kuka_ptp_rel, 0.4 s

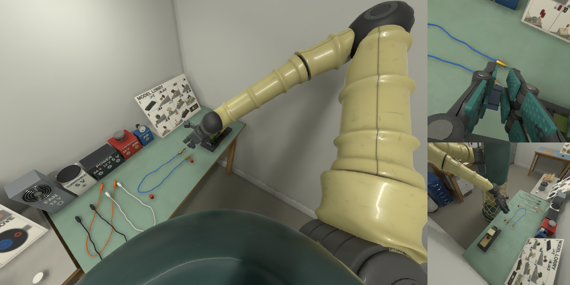R joints 122 35 45 131 51 31 71, 629 -11 944, 41 44 -79, 73 -68 0, 17. Torso joints 641. Base. Camera 126 -19 1487, 64 -15 -75, -23 -97 0

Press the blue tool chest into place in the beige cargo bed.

PTP_REL {A1 4.46, A2 1.92, A3 -8.90, A4 -6.50, A5 7.04, A6 -10.22, A7 -10.45}
GRIP(9.1)
